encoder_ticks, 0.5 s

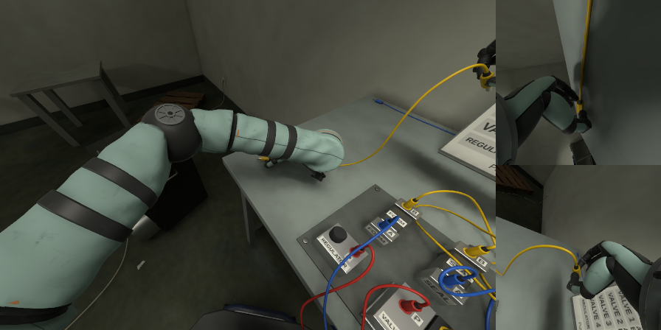R joints 87 88 -30 108 114 -108 75, 548 -319 252, 14 -2 -99, 99 2 14, 3, tips 15 27 91, 15 48 92, 5 38 52. L joints 113 17 -94 75 112 -139 122, 576 29 3, -7 72 -69, -100 -9 0, 12, tips 14 -22 90, 14 -57 91, 5 -36 63. Torso joints 138. Base. Head 9 33. Camera 223 11 381, 65 12 -75, 14 -99 -4
3043,3049,1711,3274,3347,819,2897,3,15,27,91,15,48,92,5,38,52,3335,2237,977,2905,3322,465,3437,12,14,-22,90,14,-57,91,5,-36,63,138,0,0,2048,2145,2427

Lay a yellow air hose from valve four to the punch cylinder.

3043,3049,1711,3273,3347,819,2896,0,15,34,88,17,40,87,5,37,52,3332,2236,977,2903,3318,467,3435,5,15,-27,90,15,-51,91,5,-36,63,138,0,0,2048,2145,2427
